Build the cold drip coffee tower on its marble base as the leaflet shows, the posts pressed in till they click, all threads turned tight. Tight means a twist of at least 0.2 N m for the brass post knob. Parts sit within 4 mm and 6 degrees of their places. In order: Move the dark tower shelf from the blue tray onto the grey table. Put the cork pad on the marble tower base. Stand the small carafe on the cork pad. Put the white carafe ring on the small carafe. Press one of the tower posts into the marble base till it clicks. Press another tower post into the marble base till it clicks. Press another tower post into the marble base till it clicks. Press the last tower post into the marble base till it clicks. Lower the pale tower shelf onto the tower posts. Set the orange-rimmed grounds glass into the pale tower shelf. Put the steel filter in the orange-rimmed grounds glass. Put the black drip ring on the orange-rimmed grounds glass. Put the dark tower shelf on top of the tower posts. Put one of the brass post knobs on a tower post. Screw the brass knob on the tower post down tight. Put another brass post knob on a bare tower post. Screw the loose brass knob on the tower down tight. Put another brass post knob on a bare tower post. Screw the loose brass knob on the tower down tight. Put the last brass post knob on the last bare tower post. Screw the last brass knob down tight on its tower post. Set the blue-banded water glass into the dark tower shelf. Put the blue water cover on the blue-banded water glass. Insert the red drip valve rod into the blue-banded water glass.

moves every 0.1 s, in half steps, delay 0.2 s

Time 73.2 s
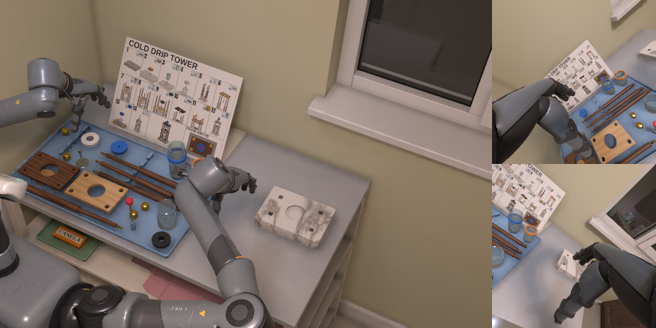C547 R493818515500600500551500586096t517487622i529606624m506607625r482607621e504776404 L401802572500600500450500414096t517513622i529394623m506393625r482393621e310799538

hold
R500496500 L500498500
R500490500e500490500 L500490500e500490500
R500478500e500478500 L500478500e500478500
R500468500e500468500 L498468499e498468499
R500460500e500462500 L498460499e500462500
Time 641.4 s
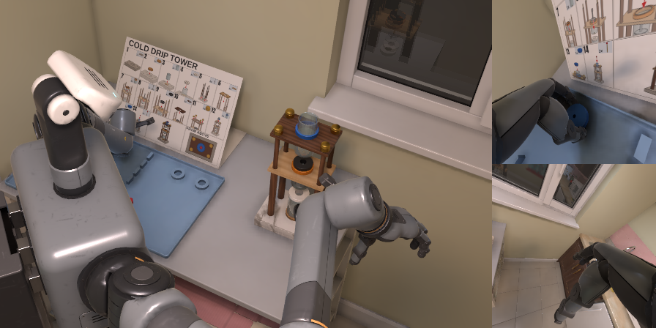C547 R566748428500600500591500541096t517487622i529606623m506607625r482607621e510707331 L405880624499600501556501417043t517485624i526425625m506426624r487459563e397773538

L516466492501508498500r500500497
L530450484500514500500e456438523
L545436475500520500500r500499497
L555426471500522500500
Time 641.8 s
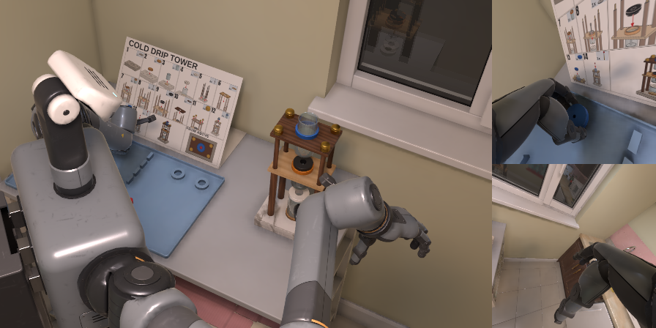C547 R566748428500600500591500541096t517487622i529606623m506607625r482607621e510707331 L409873622500600502551501414043t517485623i526425625m506426625r487459559e390764541

L562422469498524499500
L566422466497528501500
L566422466497528501500
L565422468498526499500
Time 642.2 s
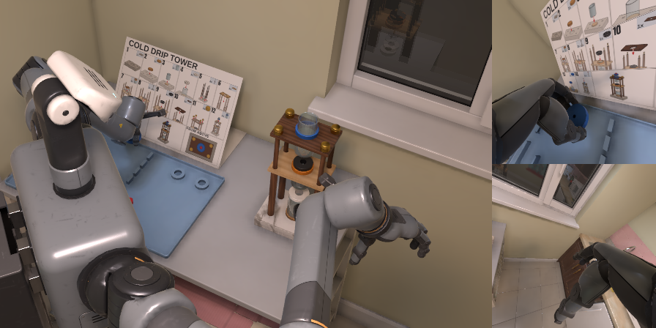C547 R566748428500600500591500541096t517487622i529606623m506607625r482607621e511707332 L424855614499600501532502405043t517485623i526425625m506426625r487458557e383748545

L565424468500526500500r500499499e507424514
L567422467500528500500
L567422467498528499500
L566424464498526499500
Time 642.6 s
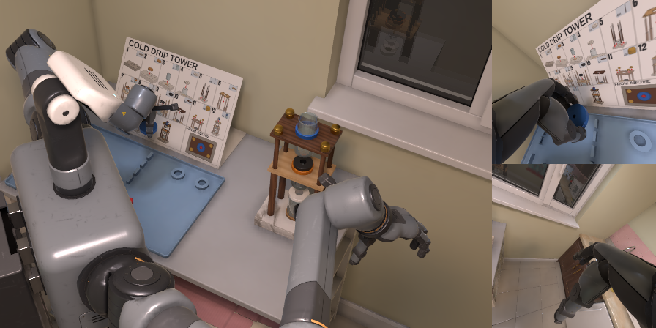C547 R566748428500600500591500541096t517487622i529606623m506607625r482607621e510707331 L436840608500600502515502401043t517485623i526425625m506426625r486457556e384731548

L566426464498526499500
L567426467500526500500
L567426467499528502500
L568426465497528501500
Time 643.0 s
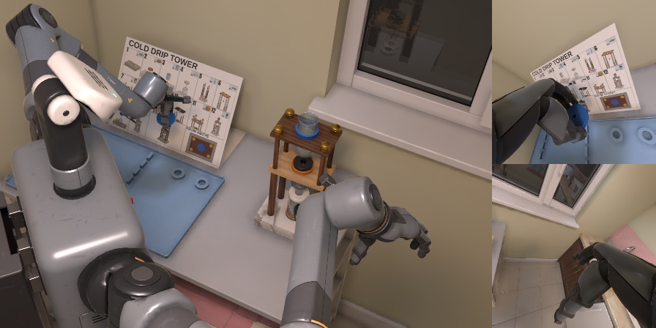C547 R566748428500600500591500541096t517487622i529606623m506607625r482607621e510707331 L451824600500600502495502400043t517485623i526425625m506426625r486457556e387716548

L568426465498526499500
L568424465500526500500
L568426465500526500500
L567426467500526500500
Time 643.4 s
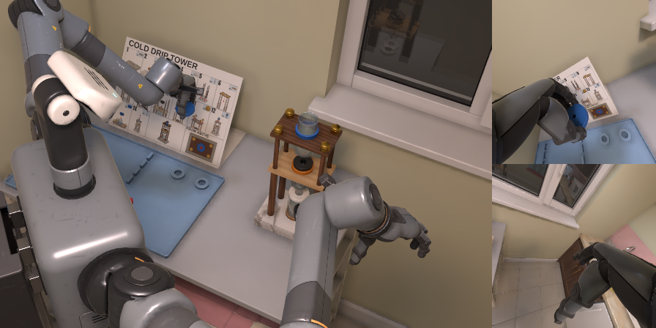C547 R566748428500600500591500541096t517487622i529606623m506607625r482607621e510707331 L466808593500600501474501403043t517485623i526425625m506426625r486457556e392704546

L566426466500526500500
L566426466499526502500
L568426465499528502500
L568426465500528500500
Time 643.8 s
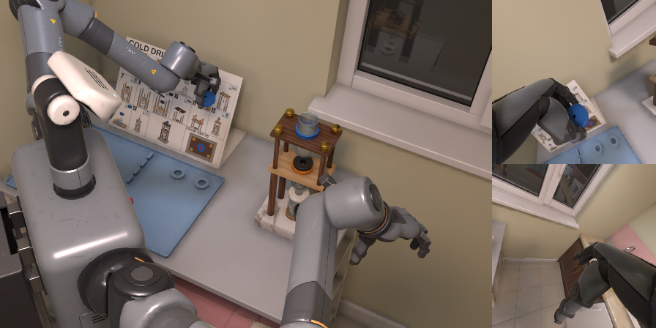C547 R566748428500600500591500541096t517487622i529606623m506607625r482607621e510707331 L483790584499600502454501411043t517485623i526425625m506426625r486457556e394698544

L568426465498526499500
L567428467498526499500e488590534
L567432469500526500500e500626543
L573444465500528500500e532624539
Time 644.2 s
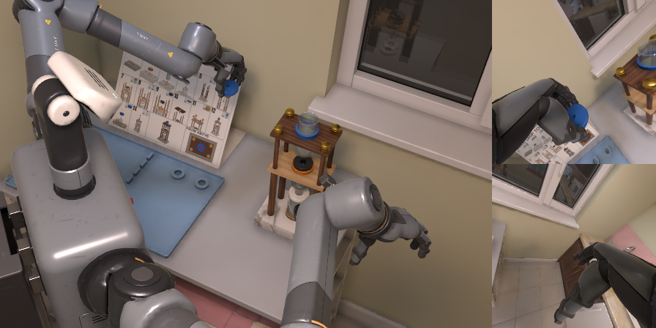C547 R566748428500600501591500541096t517487622i529606623m506607625r482607621e510707331 L496776577500600501439501421043t517485623i526425625m506426625r486457556e392707547

L576466462500526500500
L582486458500526500500
L588506454502528501500
L591520451503528499500
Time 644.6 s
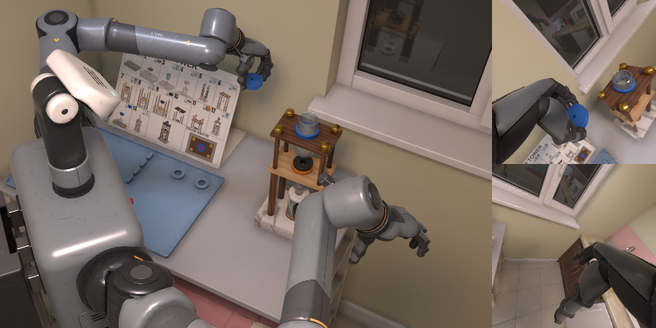C547 R566748428500600500591500541096t517487622i529606623m506607625r482607621e510707331 L515768568500600501422500437043t517485623i526425625m506426625r486457556e403729554

L591528453501526498500
L582528458498524499500
L570526466501520498500
L554520474501516498500
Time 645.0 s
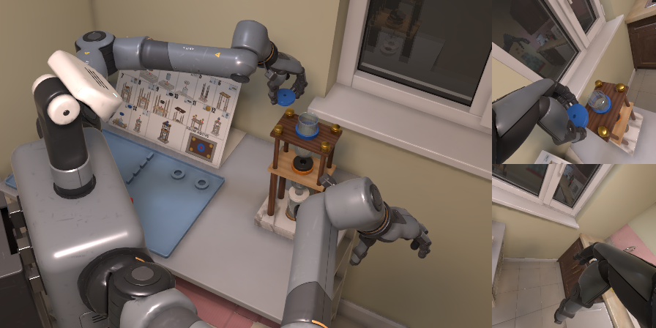C547 R566748428500600500591500541096t517487622i529606623m506607625r482607621e510707331 L534774558499600501412499453043t517485623i526425625m506426625r486457556e422741554

L535514482501510498500
L517506490499506497500
hold
L500500500
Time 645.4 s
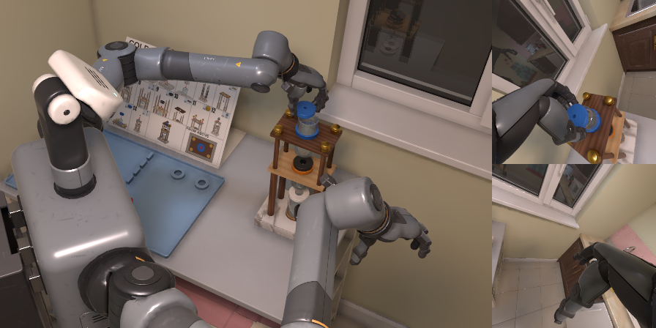C547 R566749428500600500591500541096t517487622i529606623m506607625r482607621e510707331 L541776555500600501408500460043t517485623i526425625m506426625r486457556e430745552

hold
L500500500
L505510504
L514526508499498502500
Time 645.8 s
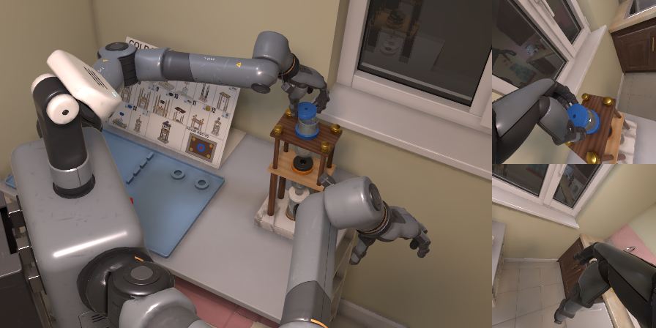C547 R566748428500600500591500541096t517487622i529606623m506607625r482607621e510707331 L541777555500600501409500460043t517485623i526425625m506426625r486457556e430745552

L516530509497496501500
L509516506
L501508503
L498508499
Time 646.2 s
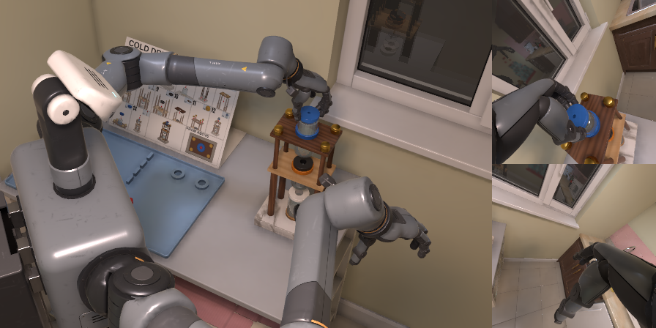C547 R566749428500600500591500541096t517487622i529606623m506607625r482607621e510707331 L544781556499600500409499458043t517485623i526425625m506426625r486457556e432747551

L498506499
hold
hold
hold
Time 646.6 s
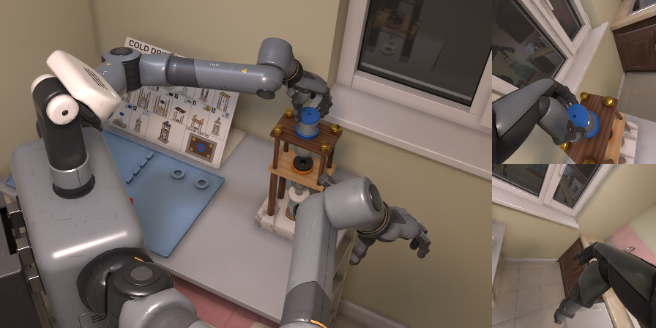C547 R566748428500600500591500541096t517487622i529606623m506607625r482607621e510707331 L544782556500600500409500458043t517486623i526425624m506426625r486457556e432747551

L498506499
L497504497
hold
L502500496
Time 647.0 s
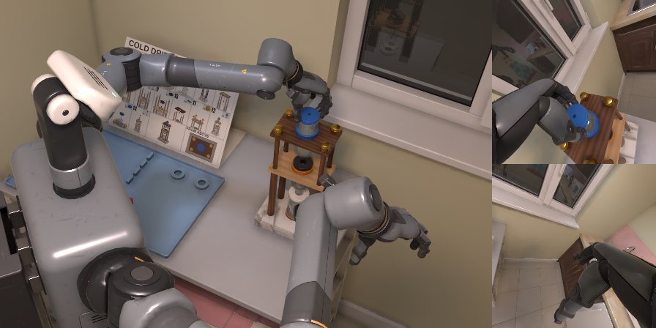C547 R566748428500600500591500541096t517487622i529606623m506607625r482607621e510707331 L544782556500600500409500458043t517486623i526425624m506426625r486457556e432748551

L504500500
L506498502
L503498503
L500498506
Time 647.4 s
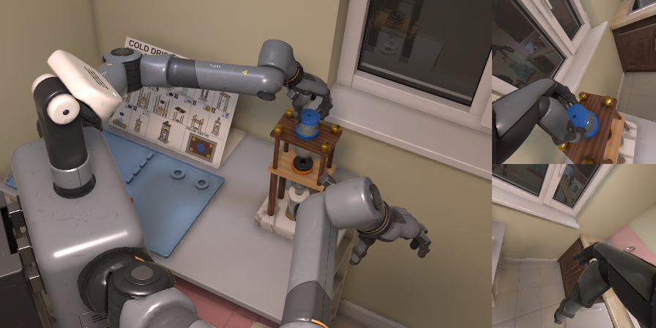C547 R566748428500600500591500541096t517487622i529606623m506607625r482607621e510707331 L544783556499600500409499458043t517486623i526425624m506426625r486457556e433748551

L497500507
L496500505
L493500501
L493500497
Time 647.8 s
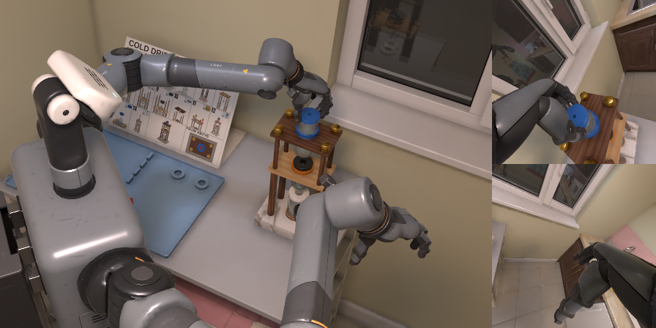C547 R566748428500600500591500541096t517487622i529606623m506607625r482607621e510707331 L544783557500600500409499458043t517486623i526425624m506426625r486457556e432748551

L496500494
L500498496
L503498497
L504500500
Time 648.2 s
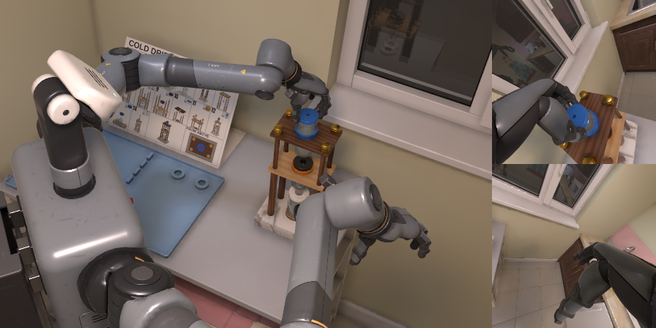C547 R566748428500600500591500541096t517487622i529606623m506607625r482607621e510707331 L543783556500600500409500458043t517486623i526425624m506426625r486457556e431748551

L502500501
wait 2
L500502500t500486498i500507499m500507498
Lt499500500i500501500m500501500
L500502500t500501500i500499500m500499500
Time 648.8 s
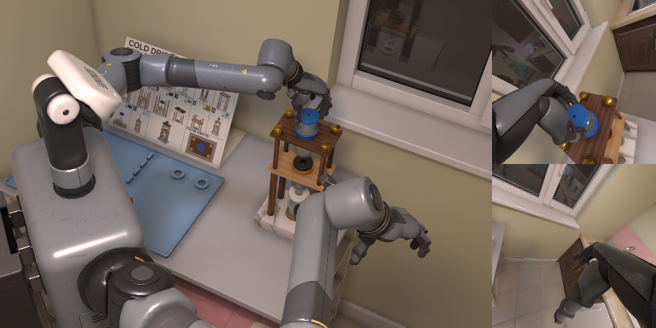C547 R566748428500600500591500541096t517487622i529606623m506607625r482607621e510707331 L544783556500600500409500458044t516486623i526425624m506426625r486457556e432748551

L500498500t501501500i500498500m500498500
L500486500t501501500i500497500m500497500
L500474500t500502500i500497500m500497500
L498468499t500507500i501492500m500491500r500501504
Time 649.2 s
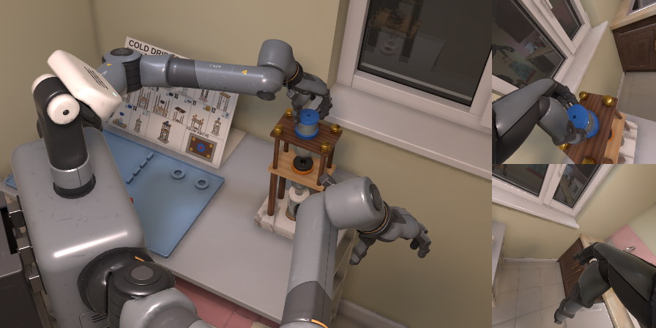C547 R566748428500600500591500541096t517487622i529606623m506607625r482607621e510707331 L544783556499600500409499458048t516488623i526423625m506424625r486457556e432748551

L498468499t500508500i501489500m500488500r500501505
L500480500t500506500r500500506
L500494500t500502500r500501506
Lr500501505
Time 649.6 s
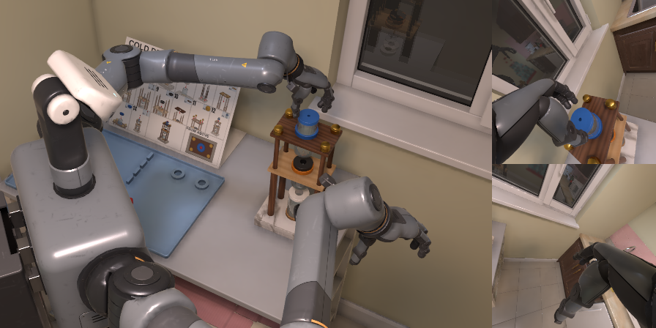C547 R566748428500600500591500541096t517487622i529606623m506607625r482607621e510707331 L544776556500600500409500458066t517496624i527413625m506412625r487458561e433745551

Lr500502504
L498500499500502500500t500496500i500503500m500503500
L490498498500504500500t500491500i499509500m500509500
L477494497500508500500t500488500i499512500m500512500
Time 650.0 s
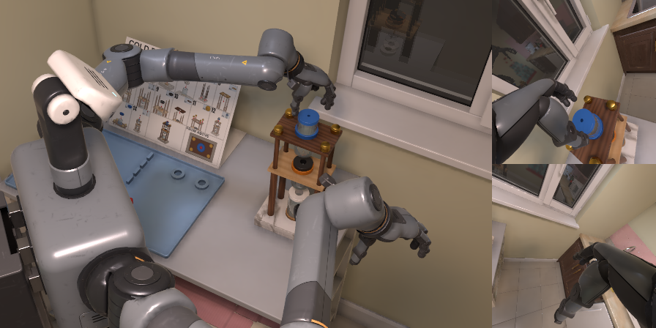C547 R566748428500600500591500541096t517487622i529606623m506607625r482607621e510707331 L544776556500600500409500459067t517495624i527412625m506411625r487460566e433745551

L458488498500516500500t500488500i499512500m500512500e453478513
L439484497500522500500t500499500i500501500m500501499
L421482493500528500500t501491499i500504500m500505499r500499499
L410480493500534500500t500499500i500503500m500503500r500499500
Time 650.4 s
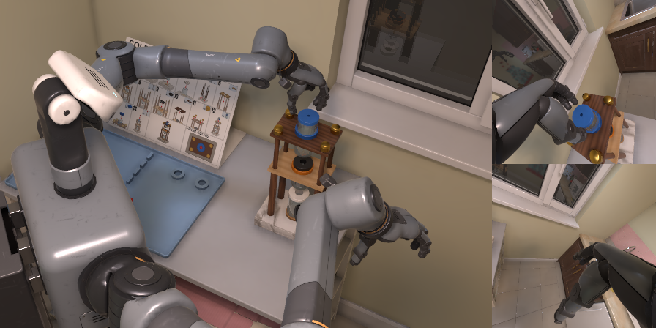C547 R566749428500600500591500541096t517487622i529606623m506607625r482607621e510707331 L535774556500600500405500469043t517483624i526424625m506424625r487460566e423742554

L408488493499538502500t500497500
L411500492499538502500t500495500i500503500m500502500
L417520492497536501500t501484497i499508499m500507498r500500498
L421540492497536501500t500499500i500501500m500502500r500501500
